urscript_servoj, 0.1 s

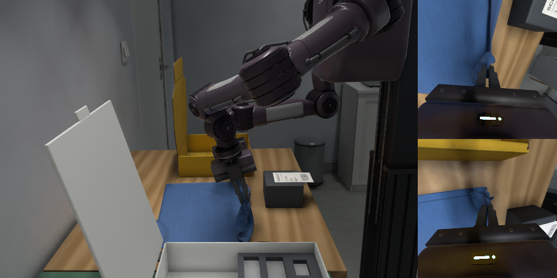R joints -5 0 -19 95 9 -107 96, 348 -117 43, -29 -2 -96, -96 -5 29, 4. L joints 63 35 -95 96 -79 -9 62, 342 135 85, -28 -1 -96, -96 -5 28, 6. Torso joints 844. Base. Camera 378 1123 554, 5 -95 -29, -100 -4 -3
servoj([-0.0922, -0.0039, -0.3240, 1.6601, 0.1591, -1.8595, 1.6823]) # right
rq_move(246) # right
servoj([1.1009, 0.6153, -1.6504, 1.6703, -1.3866, -0.1633, 1.0897]) # left
rq_move(242) # left
set_torso([0.844])
set_base([0.000, 0.000, 0.0000])

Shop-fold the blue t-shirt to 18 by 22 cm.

servoj([-0.0572, -0.0237, -0.3056, 1.6181, 0.1549, -1.8944, 1.6687]) # right
rq_move(255) # right
servoj([1.1853, 0.5419, -1.7419, 1.5594, -1.3765, -0.0573, 0.9974]) # left
rq_move(245) # left
set_torso([0.842])
